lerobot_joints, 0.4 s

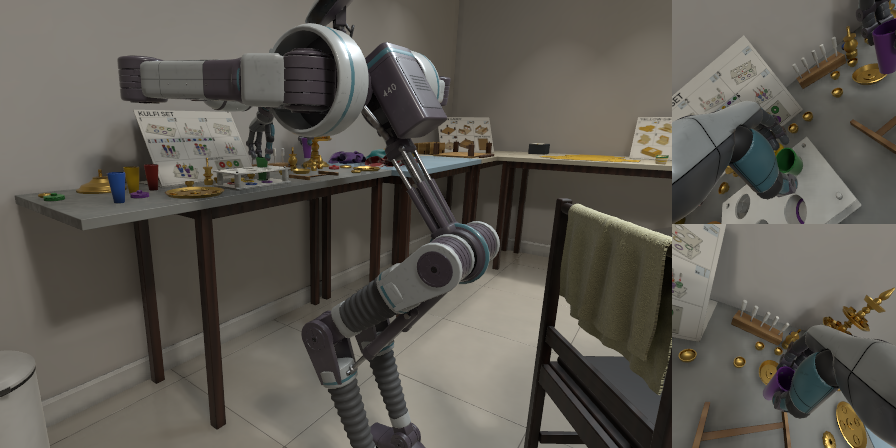R joints 146 79 -106 125 61 -81 74, 658 -421 967, 0 -1 -100, 90 -45 1, 31, tips 21 32 153, 34 84 155, 9 83 154. L joints 126 19 -90 117 55 -89 88, 640 -147 925, 1 1 -100, -98 18 -1, 55, tips 21 -21 153, 34 -96 154, 9 -96 154. Torso joints 326. Base. Camera -550 932 1047, 60 -77 -24, -79 -61 0
{"right_j1.pos": 145.7, "right_j2.pos": 79.3, "right_j3.pos": -105.8, "right_j4.pos": 125.0, "right_j5.pos": 60.7, "right_j6.pos": -81.1, "right_j7.pos": 73.8, "right_grip.pos": 26, "right_thumb_x.pos": 21.3, "right_thumb_y.pos": 31.6, "right_thumb_z.pos": 152.8, "right_index_x.pos": 34.0, "right_index_y.pos": 83.9, "right_index_z.pos": 154.5, "right_middle_x.pos": 9.1, "right_middle_y.pos": 82.7, "right_middle_z.pos": 153.7, "left_j1.pos": 126.3, "left_j2.pos": 19.1, "left_j3.pos": -90.3, "left_j4.pos": 117.3, "left_j5.pos": 54.6, "left_j6.pos": -89.0, "left_j7.pos": 88.2, "left_grip.pos": 46, "left_thumb_x.pos": 20.9, "left_thumb_y.pos": -20.5, "left_thumb_z.pos": 153.1, "left_index_x.pos": 33.8, "left_index_y.pos": -95.8, "left_index_z.pos": 154.4, "left_middle_x.pos": 8.9, "left_middle_y.pos": -96.4, "left_middle_z.pos": 154.0, "t1.pos": 326.1, "forward.pos": 0.0, "left.pos": 0.0, "turn_left.pos": 0.0}

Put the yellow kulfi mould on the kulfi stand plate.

{"right_j1.pos": 148.2, "right_j2.pos": 77.8, "right_j3.pos": -107.3, "right_j4.pos": 130.2, "right_j5.pos": 65.0, "right_j6.pos": -73.3, "right_j7.pos": 64.1, "right_grip.pos": 14, "right_thumb_x.pos": 24.3, "right_thumb_y.pos": 56.1, "right_thumb_z.pos": 146.3, "right_index_x.pos": 31.9, "right_index_y.pos": 69.5, "right_index_z.pos": 150.5, "right_middle_x.pos": 8.0, "right_middle_y.pos": 72.7, "right_middle_z.pos": 150.7, "left_j1.pos": 128.1, "left_j2.pos": 29.1, "left_j3.pos": -89.9, "left_j4.pos": 120.5, "left_j5.pos": 56.6, "left_j6.pos": -85.8, "left_j7.pos": 82.8, "left_grip.pos": 48, "left_thumb_x.pos": 20.9, "left_thumb_y.pos": -18.8, "left_thumb_z.pos": 153.0, "left_index_x.pos": 33.8, "left_index_y.pos": -96.9, "left_index_z.pos": 154.4, "left_middle_x.pos": 9.5, "left_middle_y.pos": -96.6, "left_middle_z.pos": 154.0, "t1.pos": 323.6, "forward.pos": 0.0, "left.pos": 0.1, "turn_left.pos": 0.0}
